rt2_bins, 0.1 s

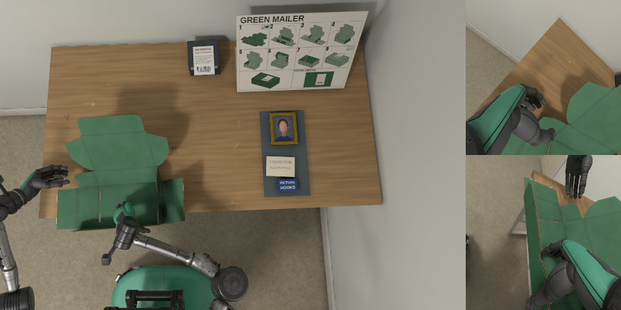R 488 -16 831, -9 -25 -96, 57 78 -26, 96, tips 15 -10 123, 21 94 127, 4 110 124, -13 105 122, -28 102 104. L 644 228 877, 21 -87 -45, -68 -46 56, 52, tips 15 -13 125, 21 -80 125, 4 -80 125, -13 -81 122, -28 -83 109. Base. Camera 526 -355 1928, 18 0 -98, 0 -100 0

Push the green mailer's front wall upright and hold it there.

0 128 128 128 128 128 128 0 128 128 128 128 130 127 128 128 128 128 128 128 128 128 128 129 119 126 128 129 129 116 128 128 128 128 128 128 128 128 128 128 128 128 128 128 128 128 128 128
